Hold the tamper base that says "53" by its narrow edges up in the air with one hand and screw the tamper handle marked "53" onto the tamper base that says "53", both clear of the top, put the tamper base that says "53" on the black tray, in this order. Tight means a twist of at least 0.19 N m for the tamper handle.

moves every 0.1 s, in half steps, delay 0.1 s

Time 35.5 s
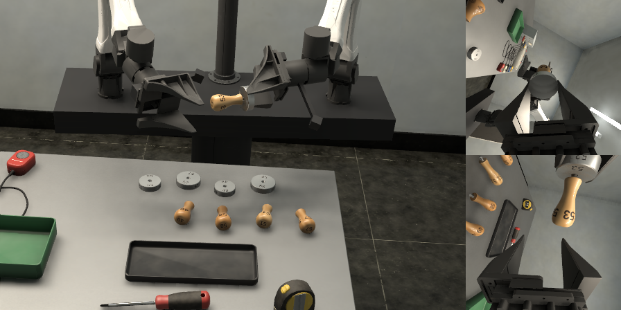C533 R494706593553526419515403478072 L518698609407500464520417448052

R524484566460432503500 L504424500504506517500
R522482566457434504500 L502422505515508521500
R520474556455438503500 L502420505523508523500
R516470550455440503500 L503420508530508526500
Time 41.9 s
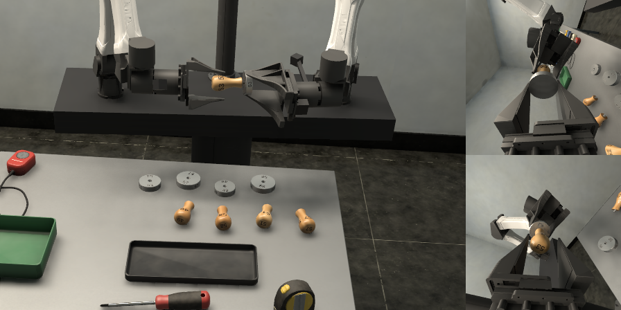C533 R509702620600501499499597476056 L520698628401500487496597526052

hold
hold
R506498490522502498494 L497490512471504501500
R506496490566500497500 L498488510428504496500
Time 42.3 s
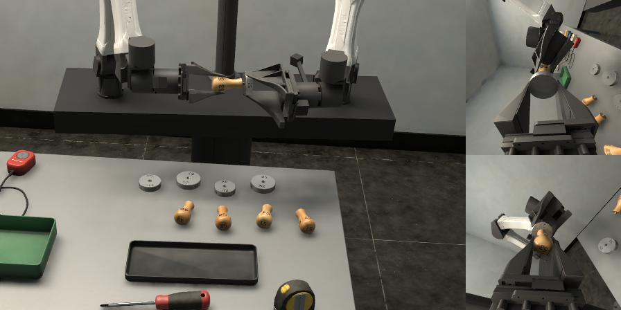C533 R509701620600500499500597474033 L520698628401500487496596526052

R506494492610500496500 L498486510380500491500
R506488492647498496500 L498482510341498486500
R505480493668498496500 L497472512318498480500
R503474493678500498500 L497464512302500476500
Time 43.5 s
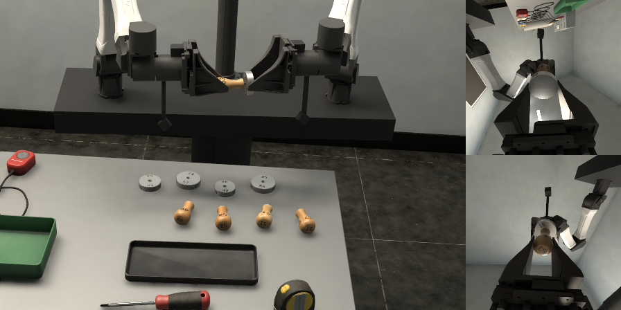C533 R510701622600500507493485599033 L520699629401499484516486402052

R483496469693516505500 L502452496286498478500
R482490466690516506500 L502444494282498477500
R482488466690516506500 L505438493278498477500
R483488469690516506500 L506434496274500480500
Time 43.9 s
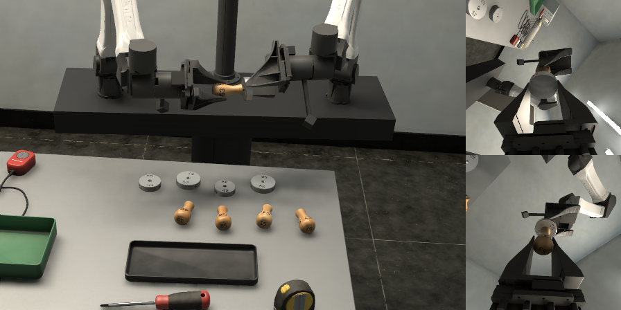C533 R511703623600501506498411545033 L520703629401502486506416446052

R482494471669516505500 L509434495294502484500
R481504479628514504500 L512436498335502490500
R481512488588510502500 L514436504
L516436509414500503500
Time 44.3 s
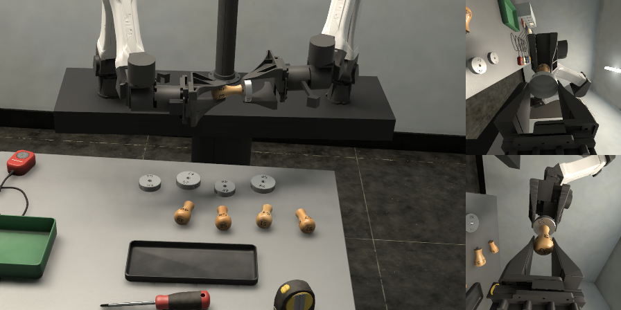C533 R510702622600501503502401483033 L519703628401503488496400507052

hold
L516438502
hold
R483518484513508501521
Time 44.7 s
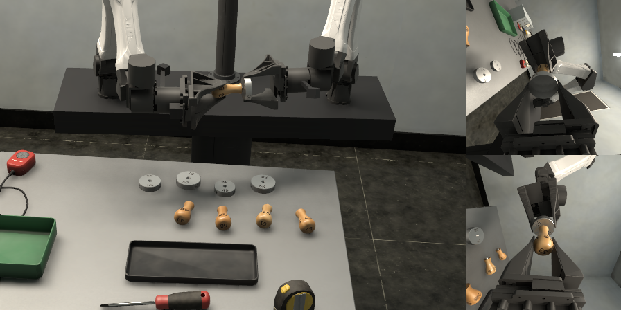C533 R511702622600501503501403475033 L519702629401503488495402518052

L515442500459498509500
hold
L507452505
R496516498483502499518 L503454508496502509500
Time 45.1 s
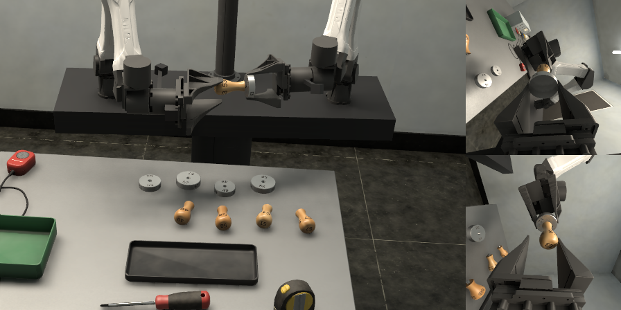C533 R509702621600501501501404473054 L521700628401501486496403523052

R496516498438502498500 L501454507540502514500
R498514499390500498500 L501454507587502519500
R498510499352498497500 L500452506627506523500
R498502499325498499500 L497454503652506524500
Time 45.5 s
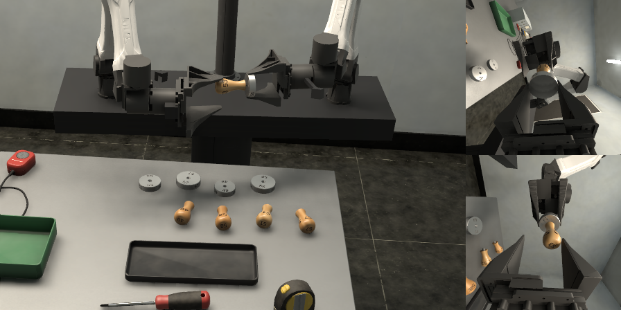C533 R509704621600500500500400492072 L521700629401501486499400503052

R501490498312498500500 L494452493663504525500
R503484499303498500500 L494448489668500524500
R503486497303498500500 L496454494674500525500
R506494496305500499500 L497466501680502525500
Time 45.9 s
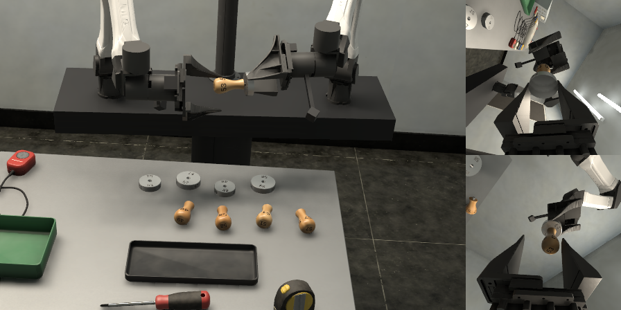C533 R508702621600500501499431573072 L520698627401501487508430429052

R505504498308502498500 L498472506684504527500
R503510497310504499500 L497478503686504527500
R502508494308504498500 L497480501688504528500
R503496493304506498500 L499474502686504527500
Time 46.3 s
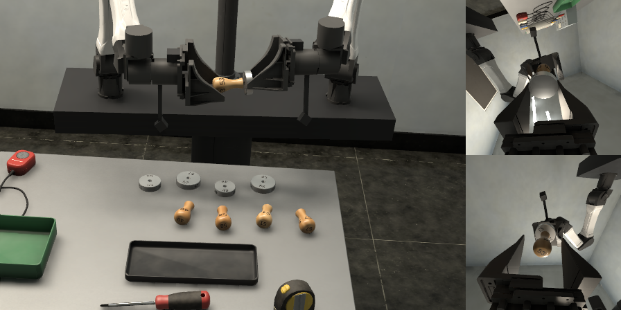C533 R509703622600500502498494600072 L520698627401501487513495401052

R504484491298504496500 L498462499683504529500
R502478490297504498500 L499454497679502529500
R501478487299504499500 L499450497677502528500
R500476489298504501500 L500454500676500530500
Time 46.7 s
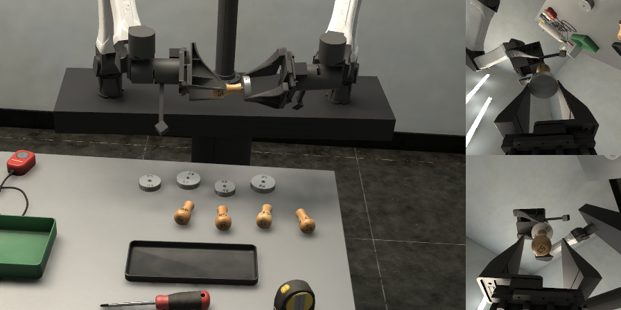C533 R509705623600501502498567574072 L520700627401502487510573432052

R498474488298506501500 L503458499676498530500
R498478490324506501486 L505464498653498529500
R494488489369506502500 L509476499612498523500
R493494491415504501500 L510488502
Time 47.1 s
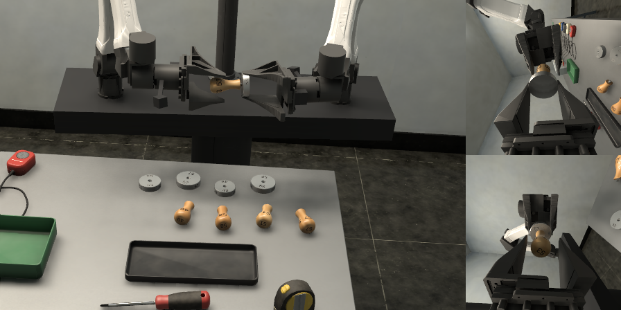C533 R509703621600501499499600504058 L520698627401501486501600501052

L510492502
hold
hold
R497504497489502500500
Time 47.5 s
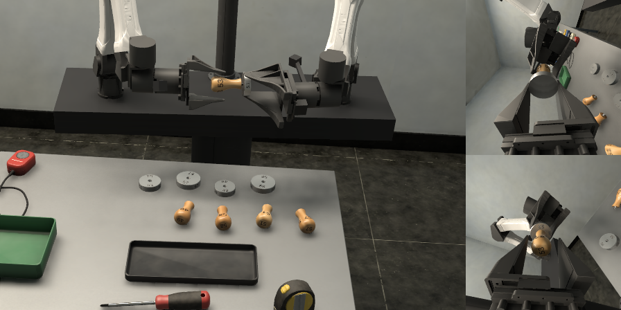C533 R509702620600501498498598478058 L520698628401500486497597525052

hold
hold
hold
R497506497496502500472
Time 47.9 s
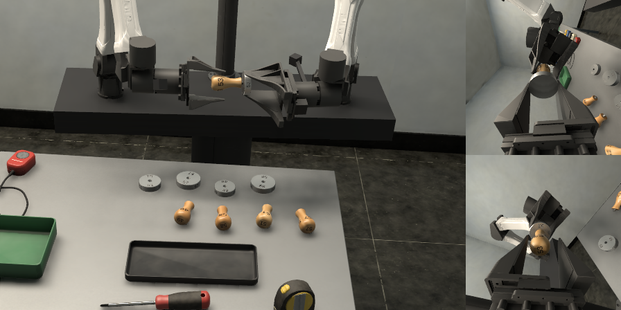C533 R509702620600501498498597476058 L520698628401500486496597526052

hold
hold
hold
R497510497526502500494 L506490500471500501500
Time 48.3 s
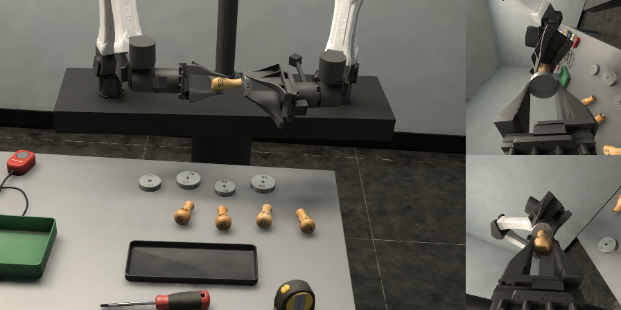C533 R509701620600501498499597474034 L520698627401500486497596526052

R497508497568500498500 L506488500428498496500
R497506497613498495500 L504486500381496489500
R497502497649498495500 L504482500342498484500
R499492497670498497500 L504472502316498480500
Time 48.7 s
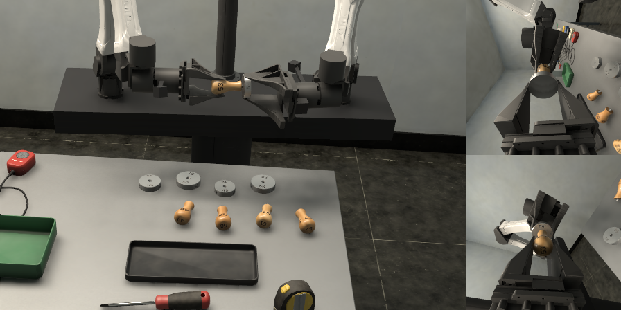C533 R509703621600501499499600498033 L520700627401500485499600507052

R500480496680500499500 L502462501300500475500
R499478493686502501500 L501460498294500475500
R497484492689506503500 L499464497293500472500
R492494492696510503500 L497474497295500473500
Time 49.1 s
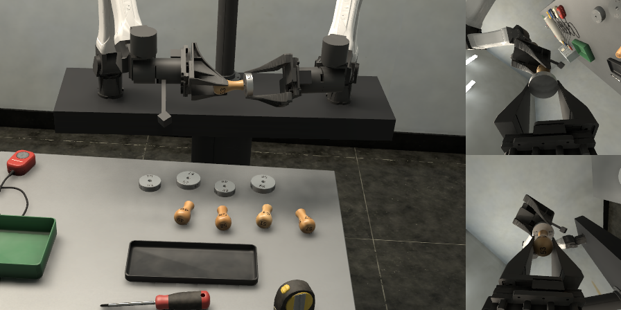C533 R510702621600501504497576565033 L521698628401499484510576436052

R489502495701510506500 L494480500297498472500
R490508494703512507500 L496484500298496475500
R491508485703512507500 L497486497299492477500
R491504479701516506500 L498480490299490479500
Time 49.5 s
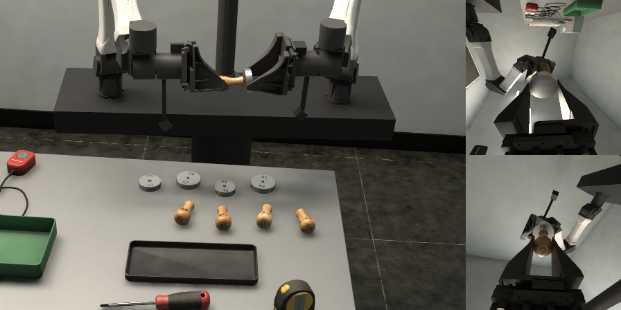C533 R510701624600500508492506600033 L520698630401499487513503401052

R491496475699518507500 L498470488293490481500
R491488470694520507500 L502458486287490481500
R490482468692520508500 L503448482283488479500
R492482468690520507500 L505442483281488480500
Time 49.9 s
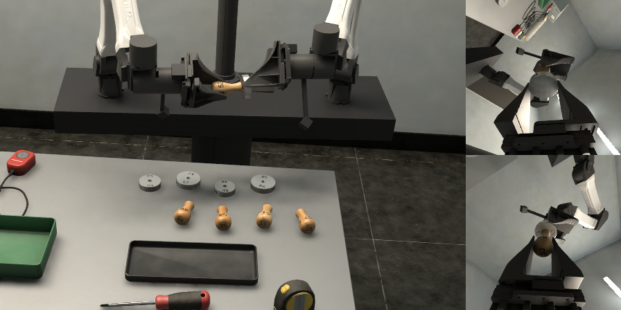C533 R510704625600501507497421561033 L519702631401500490507426433052

R493484469690520506500 L506442485278490481500
R496488474670518503500 L506444492300492486500
R497496486630514500500 L505448498339494491500
R497500497 L504448506
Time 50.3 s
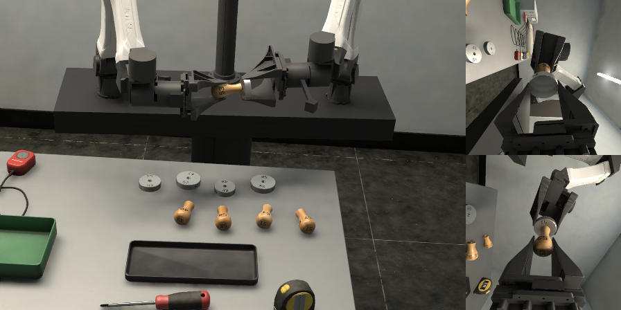C533 R511703623600502502502400499033 L519703629401502488499400493052

R496500498553506498500
hold
hold
hold
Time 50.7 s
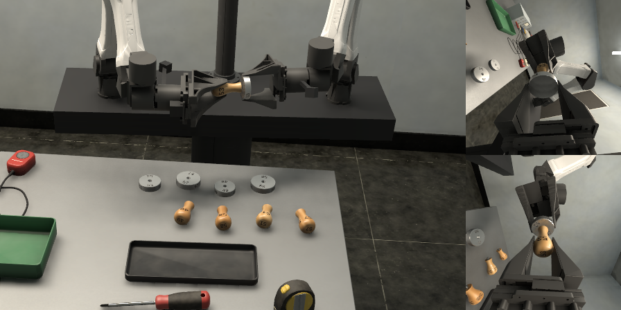C533 R511702624600501501502403474033 L519702630401502489496402519052

R494510493511504500521
hold
hold
hold
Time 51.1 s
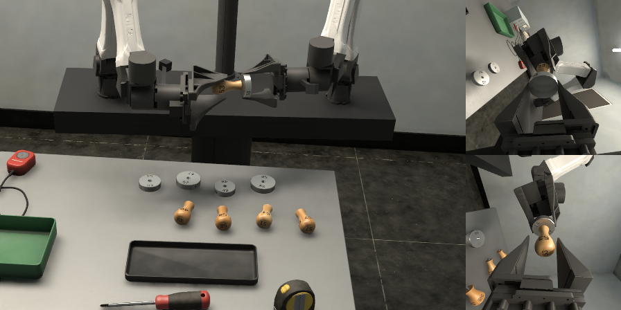C533 R511701624600501501501404472054 L519701630401501488496403523052

R496514494481502499518 L504460500498498510500
R497512497436500497500 L505462498544498514500
R497510497390500498500 L505460498589500520500
R498506495352500497500 L504456500629504523500
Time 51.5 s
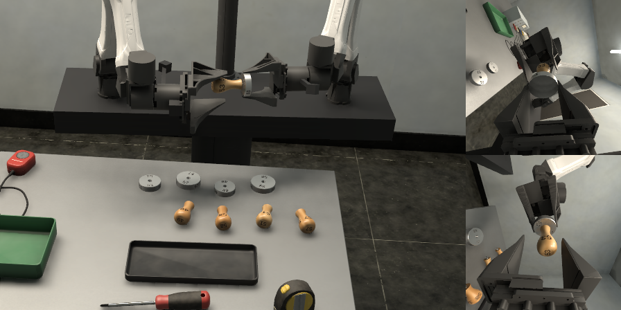C533 R511702624600501501501401485072 L519701630401500488498401510052

R499498493325500499500 L503452497652504524500
R499484493310500499500 L499454491668504524500
R499474491301500499500 L499458491675502523500
R500476489298500501500 L500464496679502523500
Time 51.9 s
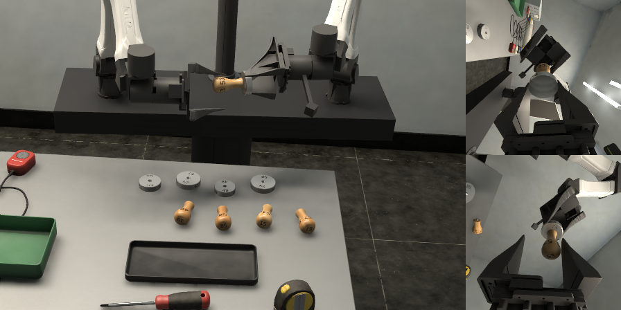C533 R510703625600500501500416554072 L519699629401500488507417445052

R500486489301502499500 L499468502683504524500
R504498491305502501500 L501468503685504525500
R502508494309504501500 L499470502686506527500
R500510494311504501500 L498474499688506526500
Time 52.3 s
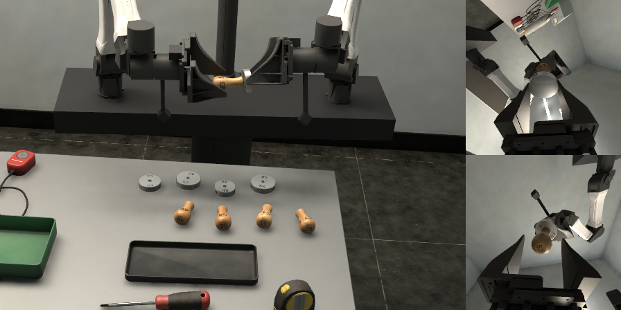C533 R510699624600499501499476597072 L519697629401500487512473405052

R499502491307504500500 L499474502688506526500
R498492488304504498500 L499468502686506527500
R499482487301504499500 L502460501681504528500
R498480488298502501500 L503456499677502528500
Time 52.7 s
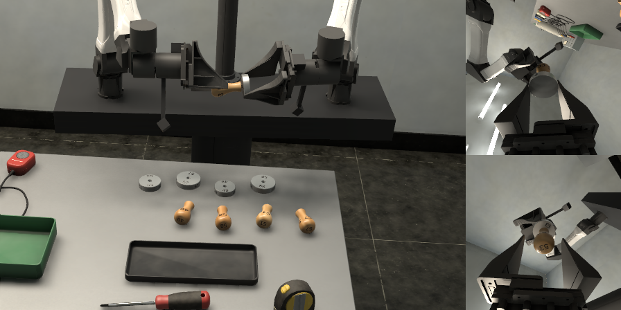C533 R510703624600500501499551586072 L519700628401501487511557418052

R498476490298502501500 L503456497677500528500
R495474491296500500500 L502456494676498530500
R492478492321498497486 L504460491653498529500
R487490490366498498500 L509472489612498523500
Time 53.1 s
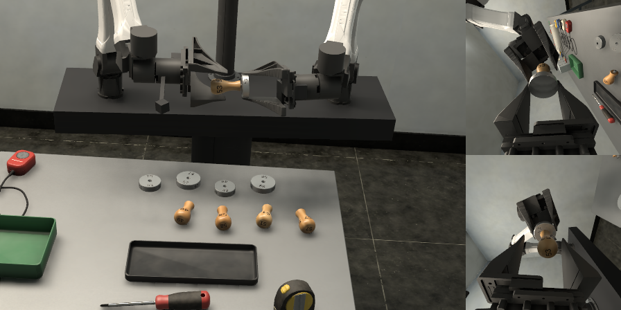C533 R510701623600501501499598522072 L519700629401502486504599485052

R486500492 L514482488
hold
hold
hold
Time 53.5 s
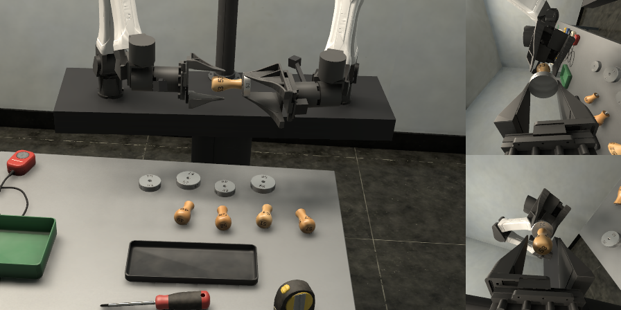C533 R508701621600501500499598481058 L520698627401501485497597523052

L505490504
hold
L505494504498502504500
hold
hold
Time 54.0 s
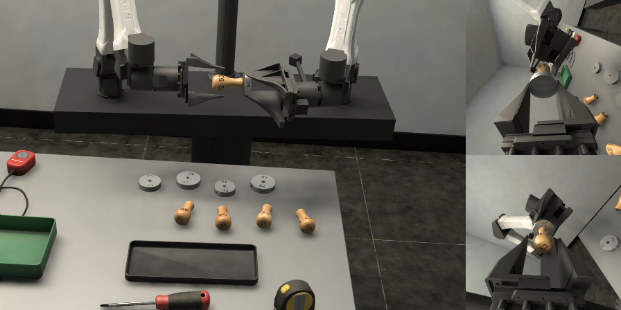C533 R508700621600501500499597476058 L520697627401500485496597525052

R497510503498500499474
hold
hold
hold
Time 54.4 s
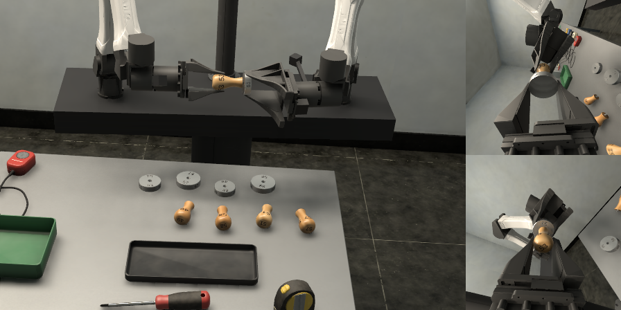C533 R508700621600501500500597475034 L520697627401500485496597525052

R497510503524500499496 L505496504474500500500
R497508503564500498500 L506494502429496494500
R497506503609498498500 L506492502384496488500
R498500504644498497500 L503488503345496483500
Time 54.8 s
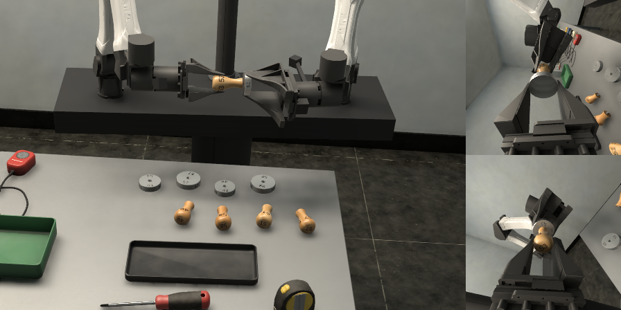C533 R508701621600500501500600490034 L520699626401500484498599512052

R499490502667498500500 L503480503318498479500
R499484497679500501500 L502474501305498473500
R499484493689502505500 L503474499300496471500
R497490492695502505500 L501480498300496471500
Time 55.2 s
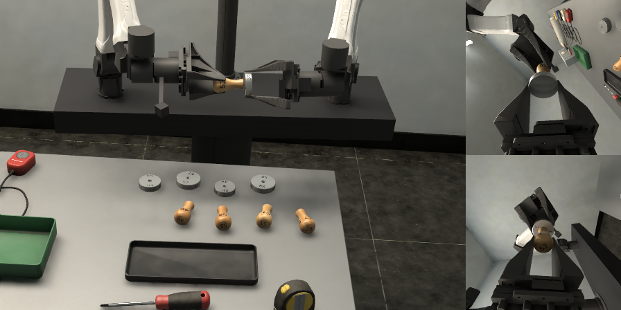C533 R509701622600500503499588548034 L521698627401498484506587451052

R492496492700504508500 L498486499302496470500
R490500494702506508500 L497490501302496470500
R491504490702508508500 L498492499304494472500
R493504486700508508500 L500490496303492474500
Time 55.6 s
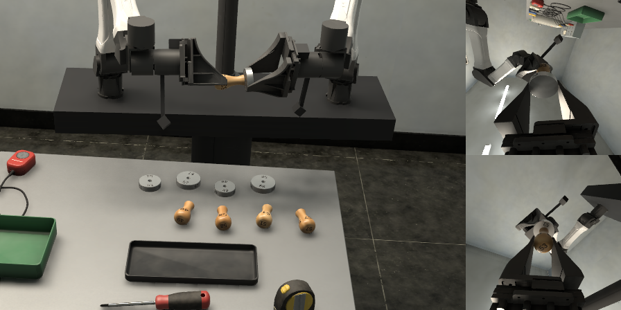C533 R510699623600500506494517598034 L520697629401498485514512402052

R492500484700510508500 L499484493299490477500
R491494481699512507500 L499476491297490478500
R492486477694514507500 L501464487290490478500
R493480475690514507500 L502452486286488478500
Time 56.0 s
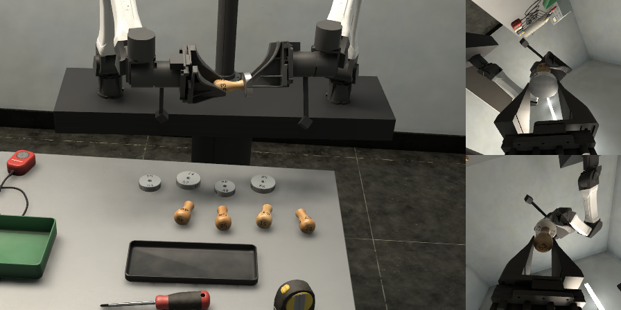C533 R509702624600501507496435576034 L519701630401499488510440420052

R495478476688514507500 L504448484282488477500
R495480476689514505500 L505446487282488478500
R496486483668512503500 L505448493302492482500
R499496491627510501500 L504452502342494489500
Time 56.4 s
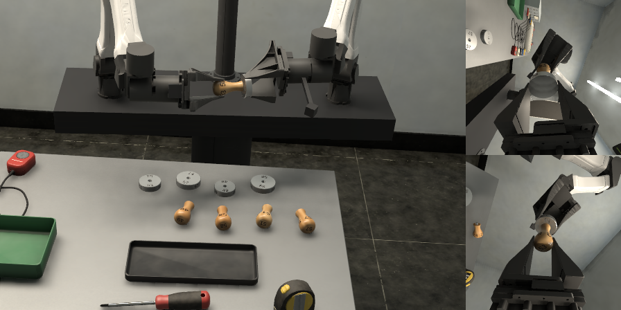C533 R510700622600502503502400508034 L519701629401501488501401487052

R502504501587506499500 L502454510387494496500
L502454512
hold
hold
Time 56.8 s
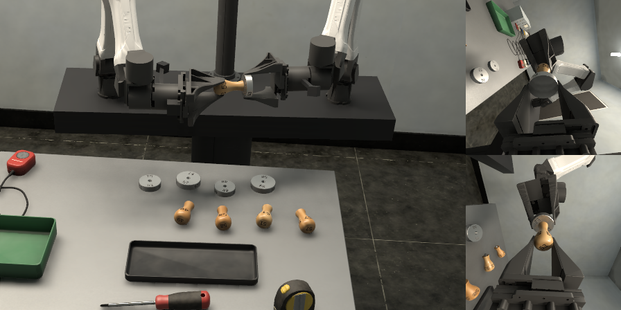C533 R510700622600501501502403476034 L519701630401501488496402519052

hold
R501510498511502500520
hold
hold
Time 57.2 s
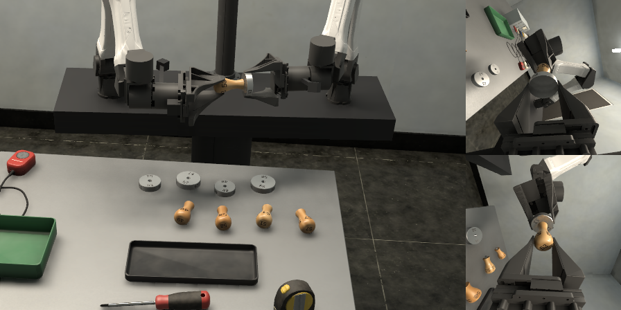C533 R510699622600501501501404473047 L519700630401501487496403524052

hold
R499514497482504501518 L501466503501498509500
R500512496438504498500 L501464503545500517500
R500510496390504498500 L501462503591502521500
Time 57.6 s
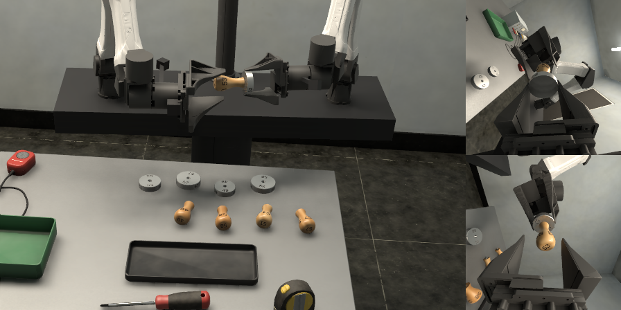C533 R510700622600500501501403476072 L519700630401500487497402522052

R500506496352502497500 L500458504628506525500
R500496496326502497500 L499454502652506526500
R500484494310500499500 L495454496667506526500
R500478494303500500500 L496458494675506523500
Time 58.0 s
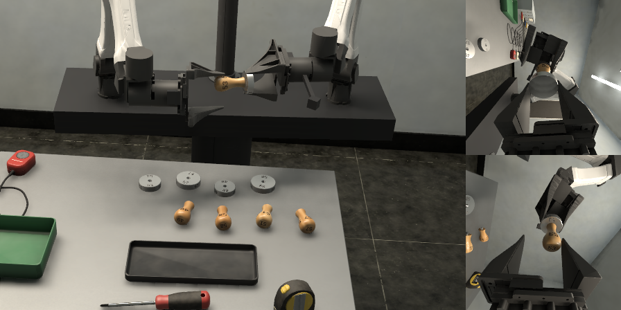C533 R510702623600500501500404527072 L520699631401499487505404471052

R501480492301502499500 L500464496681506523500
R504488491303502500500 L500468500683506524500
R503498493305504499500 L500468504684506527500
R500508494309504501500 L498472504688506528500
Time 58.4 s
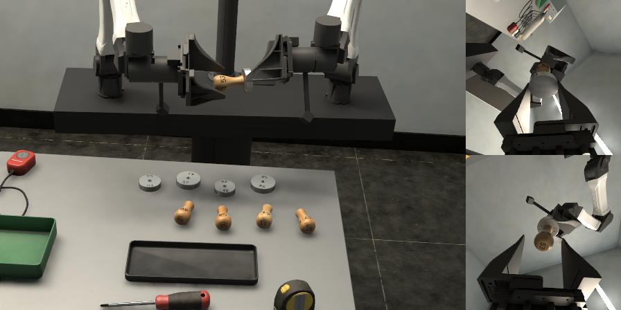C533 R510698623600499501498458591072 L520697629401499487512453413052

R500508494309504501500 L499476502690506527500
R501500492307504500500 L501472503688506526500
R500490489304506498500 L500464500686506527500
R500488489303504500500 L500460500681506528500
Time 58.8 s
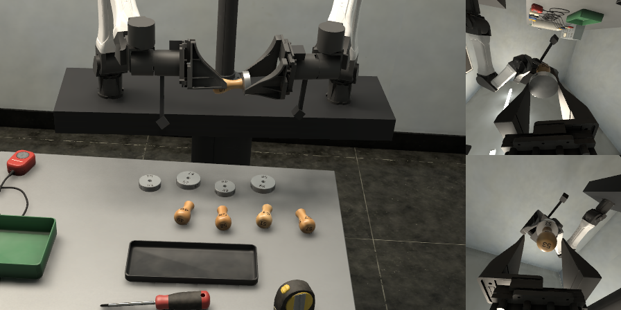C533 R510700623600500501499543590072 L520699629401500486512547412052

R500484489303504500500 L501458498679504527500
R500480489300504501500 L503458499679504529500
R499478491300504501500 L503458497679502529500
R498484490324504501486 L506464492653500527500
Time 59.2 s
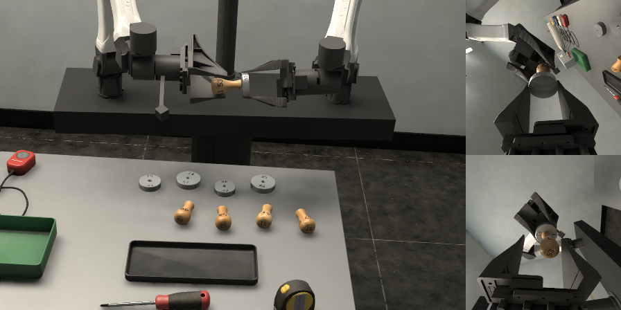C533 R510700622600501500499595532072 L519699629401502487505597476052

R495502487367504501500 L509476489610500522500
R493512486 L511488489569500516500
hold
R493502495
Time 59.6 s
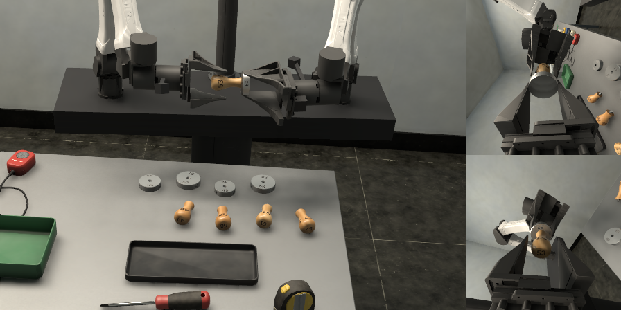C533 R510701621600502499498599486058 L520698627401501486498598520052

hold
L507488505
hold
hold
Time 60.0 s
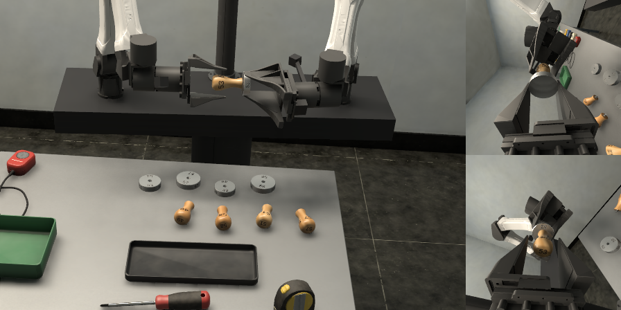C533 R509700620600501499499597476058 L520698627401500486496597525052

hold
R494512498498502499474
hold
hold
hold
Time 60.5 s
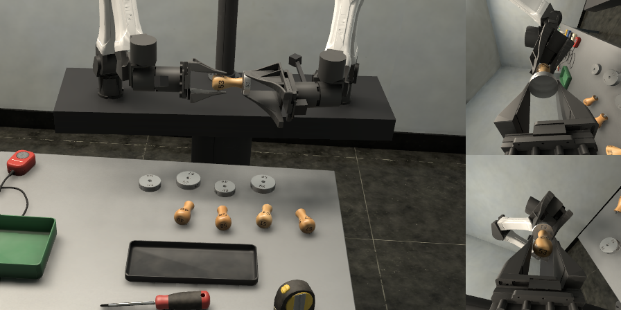C533 R510700620600500499499597475034 L520698627401500486496597526052

R494512500501502503496
hold
R494512500508502501500 L506494502490502502500
R494510500544500499500 L506492502451500499500
R496508500588498496500 L506490502405498493500
R496504500632498496500 L506488502360496487500
